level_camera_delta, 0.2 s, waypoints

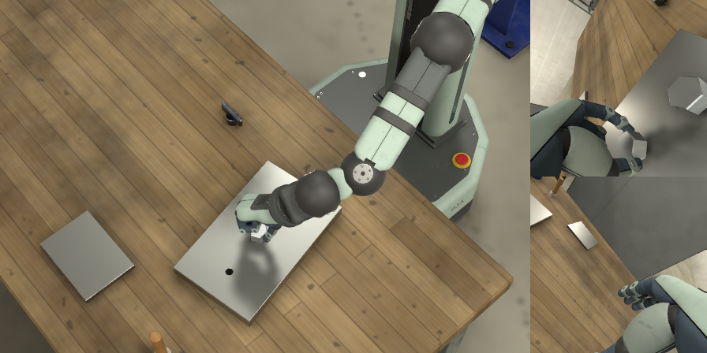R -136 1051 1077, 0 100 0, -76 0 -65, 81, tips 13 -10 103, 18 89 104, 3 90 105, -11 90 102. L -53 1306 672, -9 98 -15, 89 1 -45, 11, tips 12 -22 104, 25 -53 105, 5 -38 53, -8 -36 47. Camera 1353, -3 86 51, 100 3 0

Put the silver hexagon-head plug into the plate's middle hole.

R501499502500500500500 L504499502499524499489t510474490i493522489r500500500
